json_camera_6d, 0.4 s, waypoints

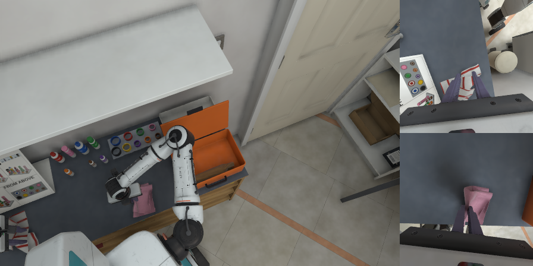R -302 303 1201, 3 40 92, 96 -28 9, 11. L -732 427 1083, 1 40 92, 30 87 -39, 35. Base. Camera 1281, -1 -40 -91
{"right": {"position": [-0.302, 0.303, 1.201], "rotation": [-0.291, -0.875, 0.387, 0.956, -0.278, 0.091], "gripper": 0.011}, "left": {"position": [-0.732, 0.427, 1.083], "rotation": [0.954, -0.276, 0.114, 0.299, 0.873, -0.386], "gripper": 0.035}, "base": [0.000, 0.000, 0.000]}

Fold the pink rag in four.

{"right": {"position": [-0.283, 0.271, 1.159], "rotation": [-0.333, -0.860, 0.386, 0.943, -0.310, 0.123], "gripper": 0.008}, "left": {"position": [-0.732, 0.426, 1.083], "rotation": [0.954, -0.276, 0.114, 0.299, 0.873, -0.386], "gripper": 0.035}, "base": [0.000, 0.000, 0.000]}
